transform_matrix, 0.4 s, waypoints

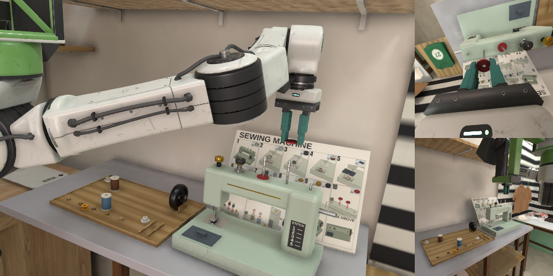R 876 -265 335, 0 0 -100, -12 99 0, 29. Base. Camera 126 -556 540, 78 57 -27, 60 -79 6
matrix: -0.992 -0.122 -0.002 0.876 -0.122 0.992 -0.003 -0.265 0.002 -0.003 -1.000 0.335; gripper: 0.029
base: 0.000 0.000 0.000

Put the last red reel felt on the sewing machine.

matrix: -0.992 -0.122 -0.002 0.879 -0.122 0.992 -0.003 -0.264 0.002 -0.002 -1.000 0.279; gripper: 0.021
